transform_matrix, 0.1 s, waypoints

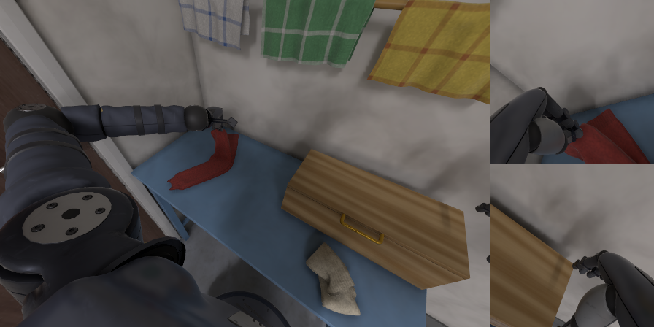R 500 -260 233, 0 0 -100, 100 0 0, 96, tips 15 -12 123, 21 106 124, 4 106 125, -13 107 122, -28 104 102. L 548 471 128, 28 13 -95, -86 -41 -31, 0, tips 11 -48 123, 20 -44 123, 4 -55 129, -12 -47 122, -28 -49 110. Base. Head 35 48. Camera 115 45 585, 55 38 -74, 57 -82 0
right matrix: -0.001 1.000 0.000 0.500 1.000 0.001 0.000 -0.260 0.000 0.000 -1.000 0.233; gripper: 0.096; thumb: 0.015 -0.012 0.123; index: 0.021 0.106 0.124; middle: 0.004 0.106 0.125; ring: -0.013 0.107 0.122; little: -0.028 0.104 0.102
left matrix: 0.430 -0.859 0.278 0.548 -0.903 -0.409 0.132 0.471 0.001 -0.308 -0.952 0.128; gripper: 0.000; thumb: 0.011 -0.048 0.123; index: 0.020 -0.044 0.123; middle: 0.004 -0.055 0.129; ring: -0.012 -0.047 0.122; little: -0.028 -0.049 0.110
base: 0.000 0.000 0.000
head: 0.611 0.837

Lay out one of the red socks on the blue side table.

left matrix: 0.426 -0.850 0.311 0.553 -0.905 -0.402 0.140 0.472 0.006 -0.341 -0.940 0.123; thumb: 0.016 -0.060 0.118; index: 0.019 -0.037 0.120; middle: 0.005 -0.040 0.122; little: -0.027 -0.049 0.110
head: 0.608 0.838
